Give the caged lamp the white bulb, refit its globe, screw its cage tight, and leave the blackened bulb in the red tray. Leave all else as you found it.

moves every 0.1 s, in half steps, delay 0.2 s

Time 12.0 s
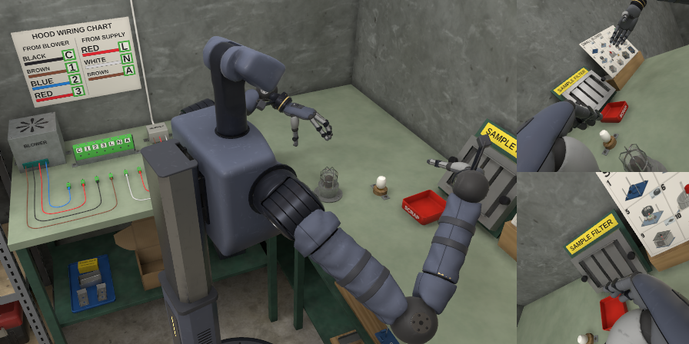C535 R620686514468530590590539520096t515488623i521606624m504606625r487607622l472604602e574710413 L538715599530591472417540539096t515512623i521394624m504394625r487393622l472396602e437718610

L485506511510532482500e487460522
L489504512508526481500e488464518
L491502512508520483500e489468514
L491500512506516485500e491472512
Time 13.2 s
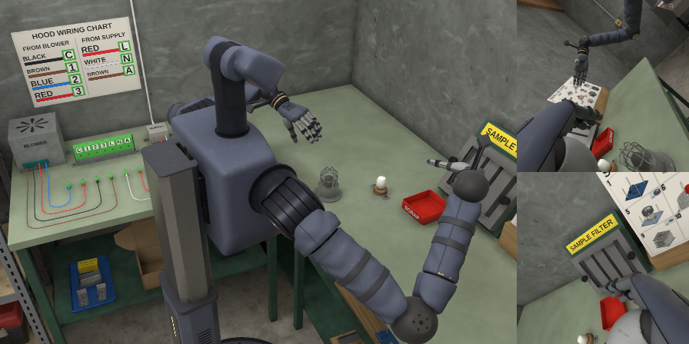C535 R620686514468530590590539520096t515488623i521606624m504606625r487607622l472604602e574710413 L533717604543586471457548577096t515512623i521394624m504394625r487393622l472396602e430700619

hold
R497496503503500503500 L500500500
R490490506508500508500e499500498
R483482510515498514500e497496493
R478472515522498520500e498496491 L500500500
R471462518529498527500e496496489
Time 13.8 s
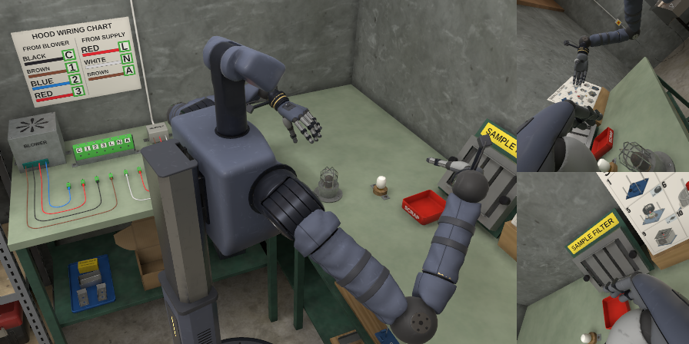C535 R619685515467526591589540521096t515488623i521606624m504606625r487607622l472604602e574710413 L533717604543586471456548576096t515512623i521394624m504394625r487393622l472396602e430701619

R467454519534496537500e495496486
R463446516541496545500e495496488
R464438512545494554500e493496486
R468434507548494565500e492494484
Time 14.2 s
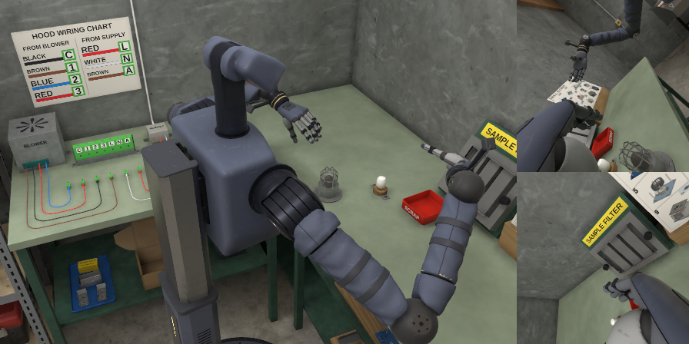C535 R613676518462501593579552532096t515488623i521606624m504606625r487607622l472604602e573709411 L533717604543586471456548576096t515512623i521394624m504394625r487393622l472396602e430701619

R473430500550494575500e492492484
R481430493550492584500e492492482
R495436486550490594500e492490482
R509446480550488602500e490490481
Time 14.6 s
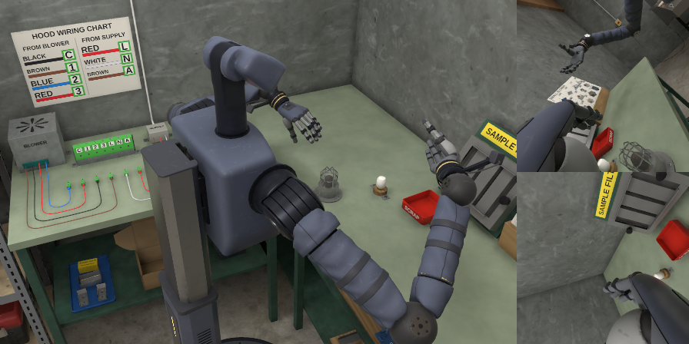C535 R606660520471453583548568556096t515488623i521606624m504606625r487607622l472604602e572708407 L533717604543586471456548576096t515512623i521394624m504394625r487393622l472396602e430701619

R524460475550488608500e490490481
R537480474549488616500e490490481
R547502474545488622500
R553526476545490624500
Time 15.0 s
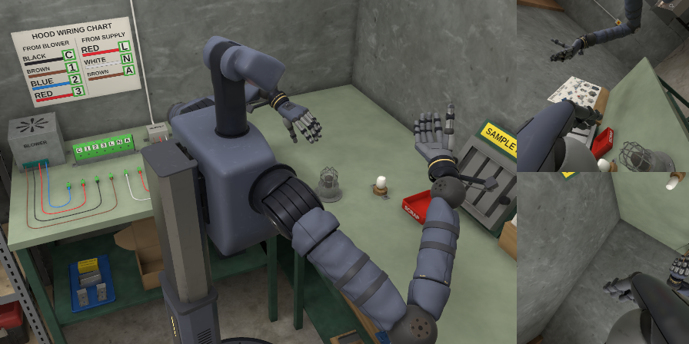C535 R609647515516420558493557582096t515488623i521606624m504606625r487607622l472604602e570705403 L533717604543586471456548576096t515512623i521394624m504394625r487393622l472396602e430701619

R553550477542494625500
R546574480540498625500
R535594482537502624500
R521610482533506621500
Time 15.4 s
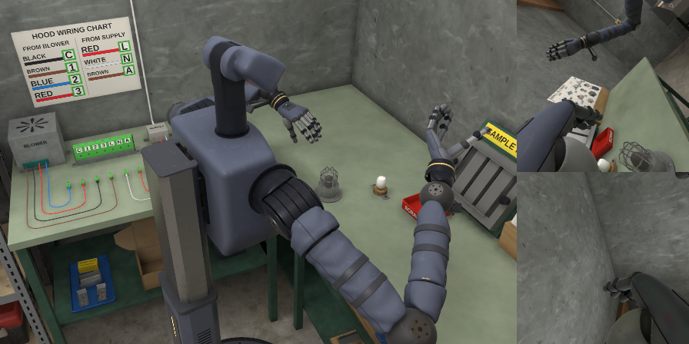C535 R623653509578450538457501590096t515488623i521606624m504606625r487607622l472604602e568702399 L533718604543586471456548576096t515512623i521394624m504394625r487393622l472396602e430701619

R504620482530510618500e492484484
R488622483525516611500e494482482
R474620479519520603500e495482486
R460614476512522595500e495486488
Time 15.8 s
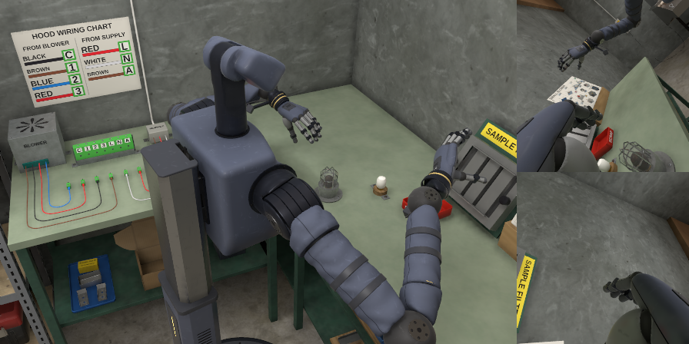C535 R628678505592523530485449585096t515488623i521606624m504606625r487607622l472604602e566699395 L533717604543586471456548576096t515512623i521394624m504394625r487393622l472396602e430701619

R453604474508524586500e496486489
R446590475504524577500e498486491
R446576475501522566500e497488493
R448564475497520555500e497490493
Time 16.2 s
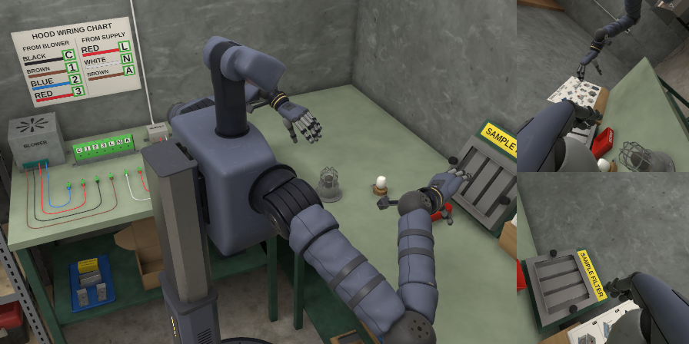C535 R619705500560577523537448577096t515488623i521606624m504606625r487607622l472604602e565696392 L533718604543586471456548576096t515512623i521394624m504394625r487393622l472396602e430701619

R456552477496518544500e499492496
R463538481496516534500
R472524487496510524500
R483512492499506514500
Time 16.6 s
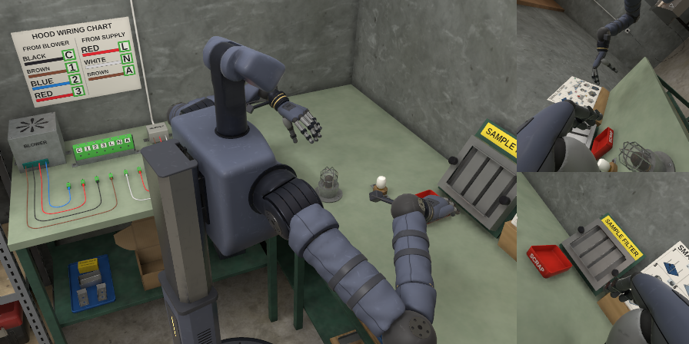C535 R607720494525595516566471569096t515488623i521606624m504606625r487607622l472604602e564694391 L533717604543586471456548576096t515512623i521394624m504394625r487393622l472396602e430701619

R495504497499502506500
hold
hold
L512502493512514503500t500496501i500505501m500505500r500505500l500503502
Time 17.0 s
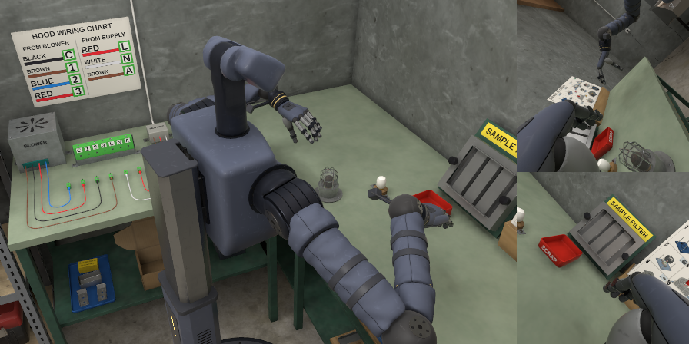C535 R603724492514598513573480565096t515488623i521606624m504606625r487607622l472604602e564694390 L533717604543586471456548576096t515512623i521394624m504394625r487393622l472396602e430701619

L525504483523530506500
L541506475531546507500t500496501i500506501m500505500r500505500l500503502
L549508468537556511500t500495500i500504500m500505500r500505500l500504502
L551508467538562513500t500488502i500505501m500503500
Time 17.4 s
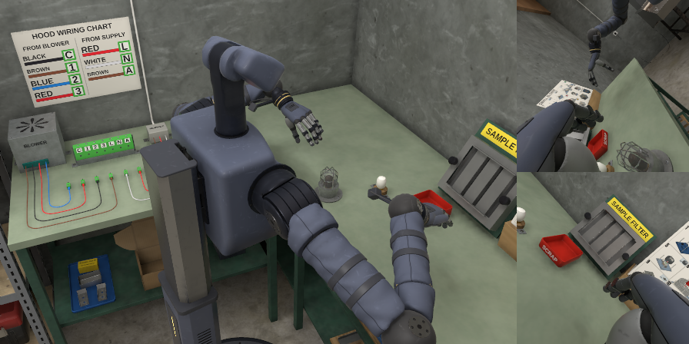C535 R602724492515598513573481566096t515488623i521606624m504606625r487607622l472604602e564694391 L535718602538589474464540584096t515509624i521399625m504398625r488397622l472398604e437702621

L549508468536564515500t500497500i500501500m500502500l500501501
L549508468531566518500t500490501i500505501m500503500l500501500e638466498
L544512469529566517500t500504499i500499499m500501500e626442497
L539520474523568516500t500504499e609432493
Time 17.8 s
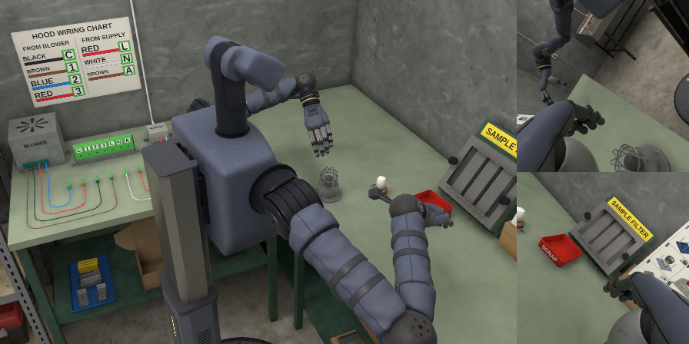C535 R603724492515598513573481566096t515488623i521606624m504606625r487607622l472604602e564694391 L545721596520597486504514599083t515500625i521404626m504402625r488402622l472401605e467704622

L532530477517570514500e596432486
L525540483512572511500e583436480
L515548489509574506500e571442478
L507554496503574503500e559450477
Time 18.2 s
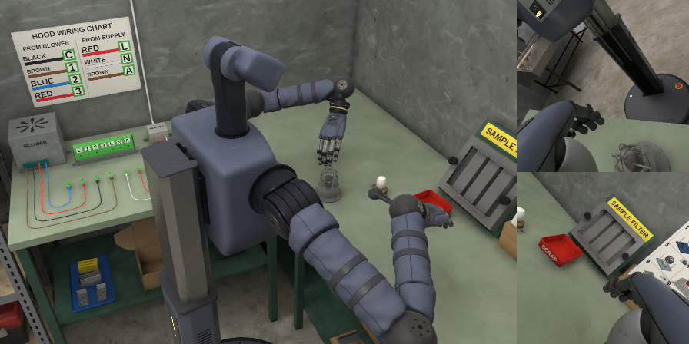C535 R603724492515598513573481566096t515488623i521606624m504606625r487607622l472604602e564694391 L553725591504600497552501586085t515503624i521403625m504403625r488402622l473406607e491690620

L502560499502574500500e546454478
L500562500500574500500e545458476
L498560500500572500500e537476476
L498554500500566500500e525498479
